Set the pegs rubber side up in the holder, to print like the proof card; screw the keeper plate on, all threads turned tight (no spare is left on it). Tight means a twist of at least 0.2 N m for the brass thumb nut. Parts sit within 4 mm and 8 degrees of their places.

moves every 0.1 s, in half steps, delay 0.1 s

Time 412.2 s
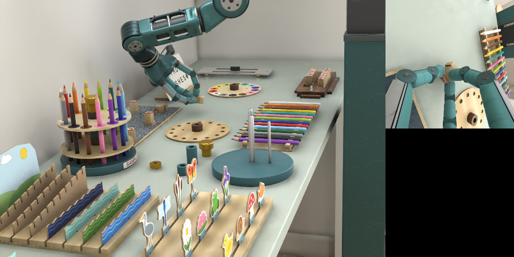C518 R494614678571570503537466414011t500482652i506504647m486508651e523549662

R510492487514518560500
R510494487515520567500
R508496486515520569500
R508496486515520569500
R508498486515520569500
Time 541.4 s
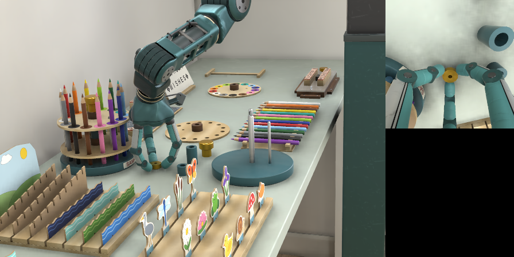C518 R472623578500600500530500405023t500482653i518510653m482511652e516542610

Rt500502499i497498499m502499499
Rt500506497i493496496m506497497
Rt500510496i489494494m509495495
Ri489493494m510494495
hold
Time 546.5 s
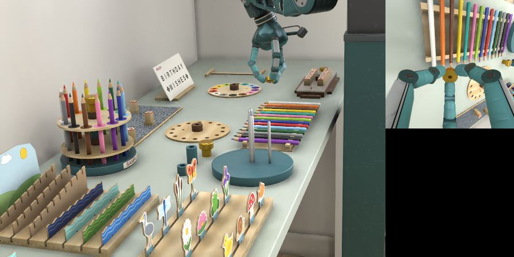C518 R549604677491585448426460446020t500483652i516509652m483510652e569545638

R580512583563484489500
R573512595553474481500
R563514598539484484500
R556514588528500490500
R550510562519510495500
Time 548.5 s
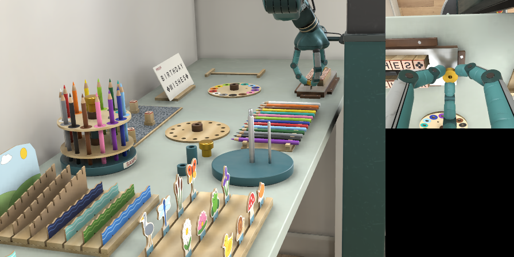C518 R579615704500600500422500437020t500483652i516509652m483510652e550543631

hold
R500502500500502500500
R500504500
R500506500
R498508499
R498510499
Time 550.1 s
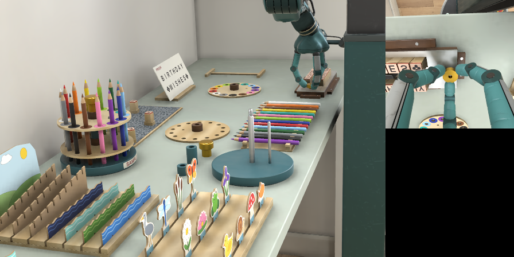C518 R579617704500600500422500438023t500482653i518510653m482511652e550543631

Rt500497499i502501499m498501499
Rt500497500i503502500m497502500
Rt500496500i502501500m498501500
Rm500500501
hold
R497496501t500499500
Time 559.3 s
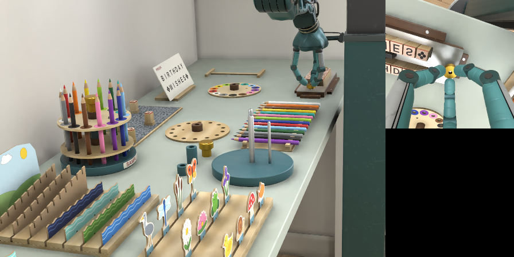C518 R579615704500600500444500417016t500483652i514508652m486508652e545542630

R500506500499564502500
R500506500500572500500m499500501
R500506500498590499500
R500504500498610499500
R499504502499622497500i501500501
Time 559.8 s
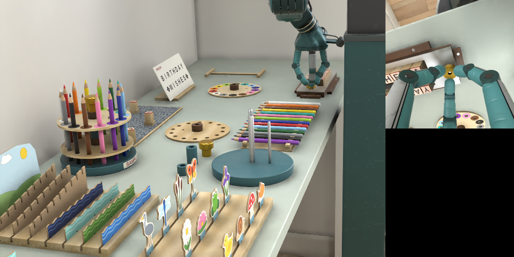C518 R579615704499600500405499467016t500483652i514508652m486508652e553544633

R499506502499626497500
R499504502500626500500i501500502
R499502502500610500500
R500492500498528499500
R498484499498438499500
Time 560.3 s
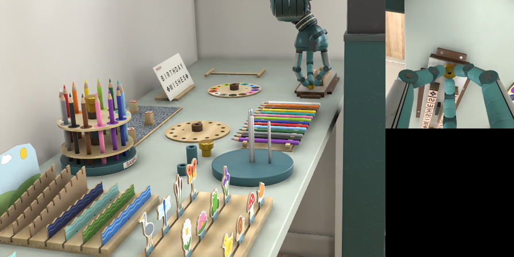C518 R579615705500600501421499561017t500483653i514508653m485508653e556548649

R498488499498388499500
R501498498501378498500i500500499
R502502496501376498500
R501500498500380500500
R502500501500398500500
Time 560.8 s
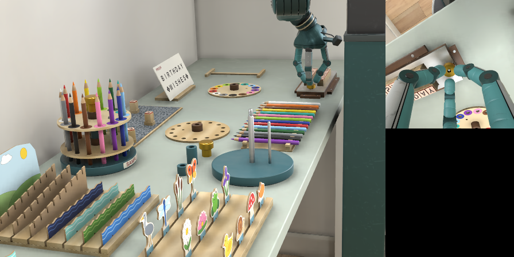C518 R579614704500600499406499467017t500483652i515508653m485508653e555545636

R501500503503418499500
R500500500503430499500
R500498500503444499500
R503498499502470501500
R502500501
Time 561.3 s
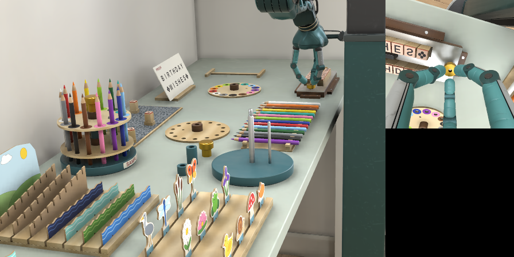C518 R578614704500600500445500417017t500483652i515509653m485508653e546542630

hold
hold
R500508500
R501516498500504500500
R499514497498526499500
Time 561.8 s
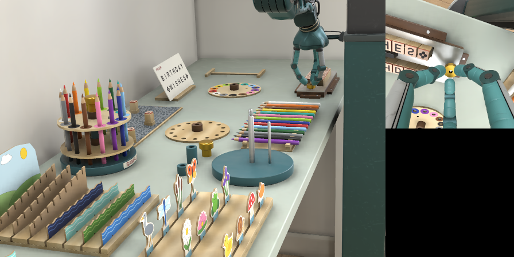C518 R579615705500600500445500416017t500483652i515509653m485508653e545542630

R498506499498550499500
R498506499500564500500
R500506500500576500500m500500499
R500504500500596500500i500500501
R498504499500612500500
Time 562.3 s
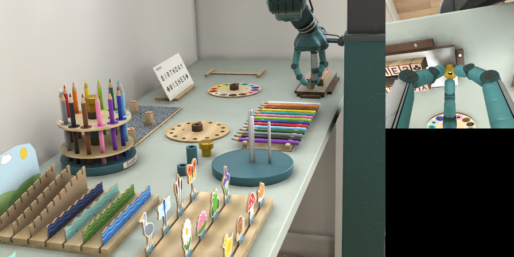C518 R579615704499600500416499446017t500483652i514508652m485508653e552544632

R500504500500622500500
R499504502498624499500
R499504502498626499500
R499500502498596499500m501499500
R499490502498508499500
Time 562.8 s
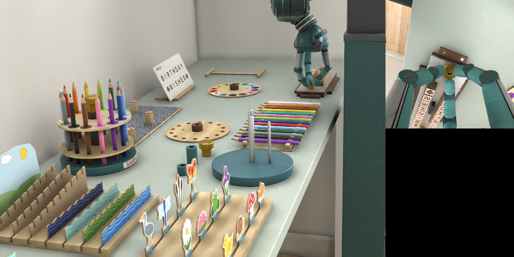C518 R579615704500600501416499555017t500483653i514508652m485509652e556548647

R497484501498424499500
R499490497498384499500
R502500496500378500500
R502502496502378501500
R500500500502384501500
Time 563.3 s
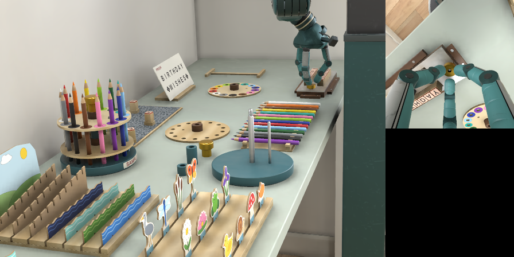C518 R579614704500600499401500484017t500483652i515508653m486508652e556546639

R499500502502402501500
R500500500503420499500
R500500500503432499500
R500504500501450498500
R503512499500476500500
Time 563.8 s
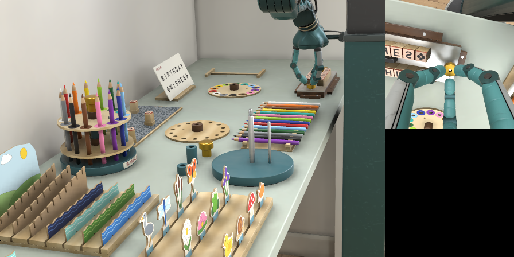C518 R578614704500600500437500422016t500483652i515508653m486508652e547542630

R501516498500510500500
R500510500500542500500
R500506500500560500500m499500501
R500506500500570500500
R500506500500588500500
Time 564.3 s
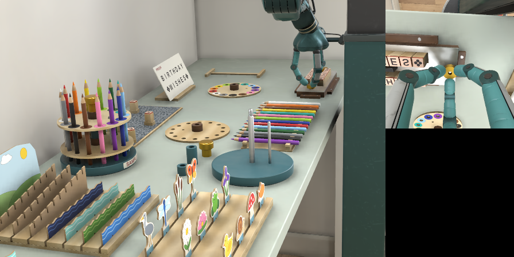C518 R579615704500600500423500436016t500483652i514508652m486508652e549543630

R500506500500608500500
R499504502500620500500
R499504502498624499500m499501501
R499504502498626499500
R499504502498618499500
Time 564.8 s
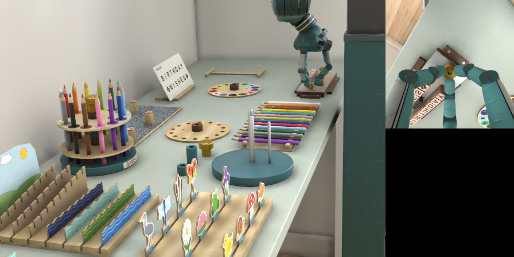C518 R579615704499600501404499528016t500483652i514508652m486508652e556547642

R500494500498546499500
R500484500498454499500
R498486499499394497500
R499496497501378498500m500500499
R502502496500376500500
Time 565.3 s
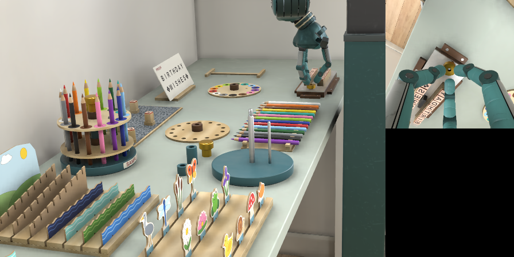C518 R579614705500600500404500526017t500483652i515508653m485509653e556547644

R501502498500378500500
R502500501503396499500
R501500503503416499500
R500500500502428501500
R500502500502440501500
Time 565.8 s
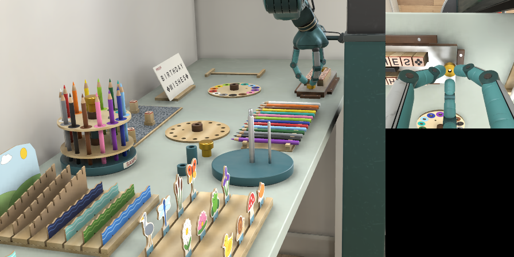C518 R579614704500600499424499435017t500483652i515508653m485508652e550543630

R503508499503464499500
R503514499501496498500
R501512498498530499500
R498506499499554502500
R500506500500566500500
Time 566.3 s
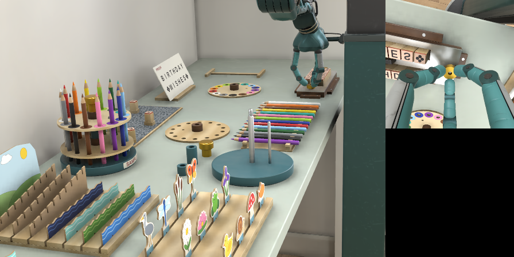C518 R579615704500600500435500424017t500484652i514508652m485508652e546542630

R500506500500580500500
R499504502500600500500m500500501
R499504502500616500500
R499504502498622499500
R499504502498624499500
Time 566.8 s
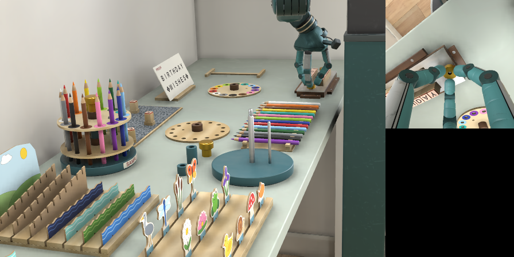C518 R579615704499600501400499497017t500483652i514508652m485508653e555546637

R499504502498626499500
R499498502498582499500
R499488502498490499500
R498486499498414499500
R499492497498382499500
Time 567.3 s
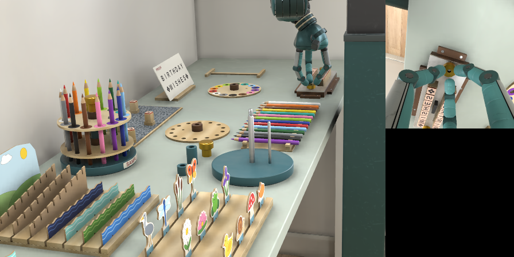C518 R579614705500600500410500544017t500483653i515508653m485509653e556548649

R502500496500376500500
R501502498502376501500
R500500500503388499500
R500498500503408499500
R500500500502424501500
